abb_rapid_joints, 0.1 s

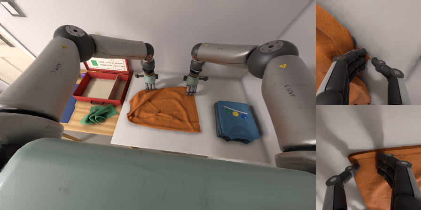R joints 92 10 -127 57 -61 21 -46, 644 -152 19, -3 -1 -100, -99 -13 3, 42, tips 0 -31 145, 23 29 147, 0 29 147, -23 29 147. L joints 93 15 -122 70 -56 6 -30, 647 120 22, 14 -2 -99, 99 1 14, 13, tips 0 16 145, 23 -14 146, 0 -14 146, -23 -14 146. Torso joints 742. Base. Camera 122 8 652, 50 6 -86, 12 -99 0
T_ROB_R: MoveAbsJ [92.0,10.0,-126.6,57.2,-61.1,21.1,-45.8], vmax, fine, tool0;
T_ROB_R: g_MoveTo 42.4;
T_ROB_R: Set_thumb [0.0,-31.0,144.6];
T_ROB_R: Set_index [23.0,29.2,146.7];
T_ROB_R: Set_middle [0.0,29.1,146.8];
T_ROB_R: Set_ring [-23.0,29.3,146.8];
T_ROB_L: MoveAbsJ [92.7,14.7,-122.1,70.3,-55.6,6.3,-30.3], vmax, fine, tool0;
T_ROB_L: g_MoveTo 12.5;
T_ROB_L: Set_thumb [0.0,16.2,144.7];
T_ROB_L: Set_index [23.0,-14.3,146.5];
T_ROB_L: Set_middle [0.0,-14.0,146.3];
T_ROB_L: Set_ring [-23.0,-14.0,146.4];
Set_torso [742.1];
Set_base [0.0,0.0,0.0];

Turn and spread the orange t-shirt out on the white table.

T_ROB_R: MoveAbsJ [91.6,9.8,-126.8,56.7,-61.0,21.3,-45.9], vmax, fine, tool0;
T_ROB_R: g_MoveTo 29.5;
T_ROB_R: Set_thumb [0.0,-20.0,142.6];
T_ROB_R: Set_index [23.0,22.2,145.7];
T_ROB_R: Set_middle [0.0,22.1,145.8];
T_ROB_R: Set_ring [-23.0,22.3,145.8];
T_ROB_L: MoveAbsJ [92.3,14.3,-122.3,69.1,-55.4,6.7,-30.9], vmax, fine, tool0;
T_ROB_L: g_MoveTo 14.8;
T_ROB_L: Set_thumb [0.0,16.6,144.8];
T_ROB_L: Set_index [23.0,-14.4,147.0];
T_ROB_L: Set_middle [0.0,-15.9,147.2];
T_ROB_L: Set_ring [-23.0,-14.3,146.5];
Set_base [0.2,0.0,0.0];
